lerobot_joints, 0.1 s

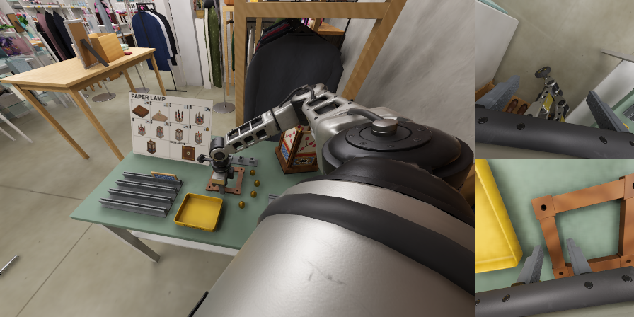R joints 67 62 -102 99 72 -60 13, 384 -319 26, 0 0 -100, 51 -86 0, 39. L joints 110 105 -86 132 102 -111 81, 240 400 331, 0 0 -100, 79 -62 0, 110. Torso joints 459. Base. Head -50 45. Camera 93 -62 574, 46 -54 -71, -77 -64 0
{"right_j1.pos": 66.6, "right_j2.pos": 61.6, "right_j3.pos": -102.5, "right_j4.pos": 99.1, "right_j5.pos": 71.7, "right_j6.pos": -59.9, "right_j7.pos": 13.1, "right_grip.pos": 35, "left_j1.pos": 110.0, "left_j2.pos": 104.7, "left_j3.pos": -86.0, "left_j4.pos": 132.1, "left_j5.pos": 102.5, "left_j6.pos": -110.6, "left_j7.pos": 81.3, "left_grip.pos": 100, "t1.pos": 458.8, "forward.pos": 0.0, "left.pos": 0.0, "turn_left.pos": 0.0, "pan.pos": -49.9, "tilt.pos": 44.9}

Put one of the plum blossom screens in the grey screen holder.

{"right_j1.pos": 70.0, "right_j2.pos": 68.3, "right_j3.pos": -100.7, "right_j4.pos": 105.4, "right_j5.pos": 73.8, "right_j6.pos": -64.3, "right_j7.pos": 9.9, "right_grip.pos": 22, "left_j1.pos": 110.0, "left_j2.pos": 104.7, "left_j3.pos": -86.0, "left_j4.pos": 132.2, "left_j5.pos": 102.5, "left_j6.pos": -110.6, "left_j7.pos": 81.4, "left_grip.pos": 100, "t1.pos": 458.9, "forward.pos": 0.0, "left.pos": 0.0, "turn_left.pos": 0.0, "pan.pos": -49.8, "tilt.pos": 44.9}
